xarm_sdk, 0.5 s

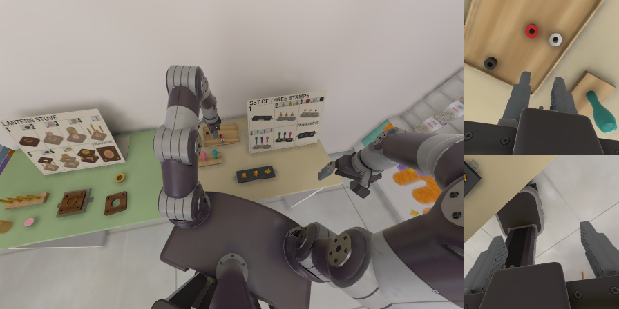R 303 -255 276, 1 1 -100, 0 -100 -1, 94. L 476 296 85, 0 -1 -100, -67 -74 1, 28. Base. Camera 5 22 782, 47 17 -87, 33 -94 0
right.set_servo_cartesian([303.4, -255.3, 276.0, -179.7, -0.7, 0.0])
right.set_gripper_position(850)
left.set_servo_cartesian([476.0, 296.1, 85.3, 179.6, -0.5, -42.1])
left.set_gripper_position(258)
base.move(0.0, 0.0, 0.0)

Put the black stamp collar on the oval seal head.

right.set_servo_cartesian([303.1, -254.8, 276.1, -179.8, -0.6, 0.0])
left.set_servo_cartesian([521.4, 366.6, 64.4, 180.4, -0.1, -58.0])
